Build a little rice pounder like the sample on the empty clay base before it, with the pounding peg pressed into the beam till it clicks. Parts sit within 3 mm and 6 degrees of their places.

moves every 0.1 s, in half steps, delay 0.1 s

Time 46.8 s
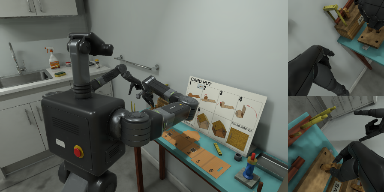C524 R507637519541590513443514581003t515533625i516558626m507545565r490542557l478541552e545598430 L481630559500600500402500481072t515512623i515394624m506457574r490460566l479461559e400601508

R494500499
R496500499500500502500
R501502496501500508500
R507500495502500514500
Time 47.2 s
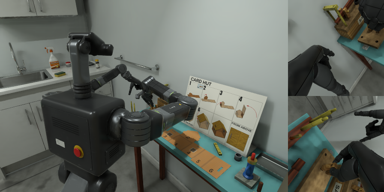C524 R506638519541591513443514581003t514533625i516558626m507545565r490542557l478541552e544599431 L481630559500600500402500481072t515512623i515394624m506457574r490460566l479461559e400601508

R514500496505500518500
R514498496505500520500e519510479
R513500494503500520500
R514498496503498518500
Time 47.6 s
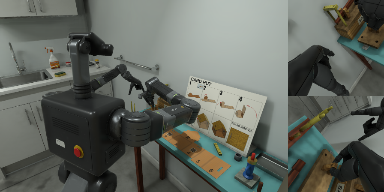C524 R507639519531594515442506581003t514533625i516558626m507545565r490542557l478541552e547601427 L481630559500600500402500481072t515512623i515394624m506457574r490460566l479461559e400601508

R512500496502500514500
R508500497503500510500
hold
R502498498500500502500
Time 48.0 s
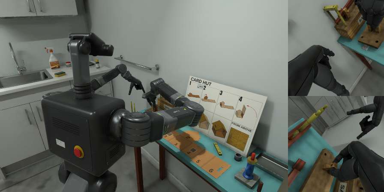C524 R509639519521596516442499581003t514533625i516558626m507545565r490542557l478541552e550603424 L481630559500600500402500481072t515512623i515394624m506457574r490460566l479461559e400601508

hold
hold
hold
R502502498500500502500
R502506498501500504500
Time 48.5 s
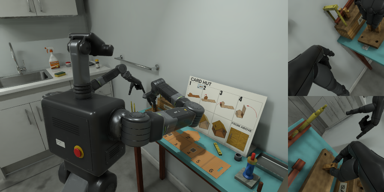C524 R509639519520597516442499581003t514533625i516558626m507545565r490542557l478541552e550603424 L481630559500600500402500481072t515512623i515394624m506457574r490460566l479461559e400601508

R504508497499500506500
R504506497
R502504498
R500502498500500502500
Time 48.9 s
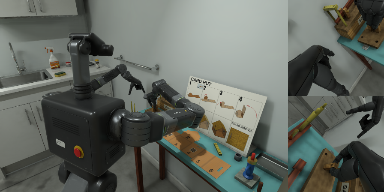C524 R510641519517597516442497581003t514533625i516558626m507545565r490542557l478541552e550605423 L481630559500600500402500481072t515512623i515394624m506457574r490460566l479461559e400601508

hold
hold
R500498498
hold
Rt501504499i501496499
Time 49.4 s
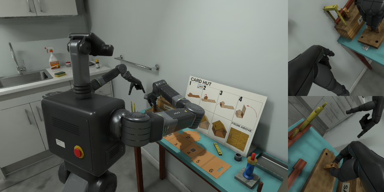C524 R510641519516597516442497581004t514533625i516558626m507545565r490542557l478541552e550605423 L481630559500600500402500481072t515512623i515394624m506457574r490460566l479461559e400601508

Rt500501500i500499500
Rt500499500i500501500
Rt500498500i500502500
Rt500498500i500502500
Rt500497500i499503500
Rt500495500i499507500m500500502r500499502l500499502
Rt501497499m500499506r501497504l500499504
